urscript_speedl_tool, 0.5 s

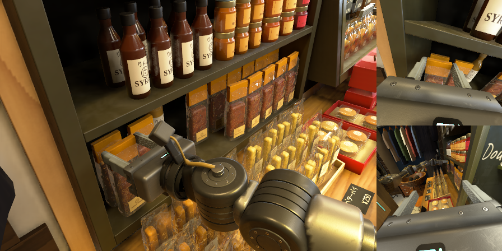R 570 216 871, -75 7 -66, -66 -5 75, 110. L -125 304 394, -76 10 64, 65 0 76, 61. Camera 476, -2 55 83, 100 4 0

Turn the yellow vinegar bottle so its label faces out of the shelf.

speedl(in_tool([0.000, 0.000, 0.000, 0.00, 0.00, 0.00]), a=5) # right
rq_move(0) # right
speedl(in_tool([-0.001, 0.103, -0.012, -0.02, 0.00, 0.00]), a=5) # left
rq_move(136) # left
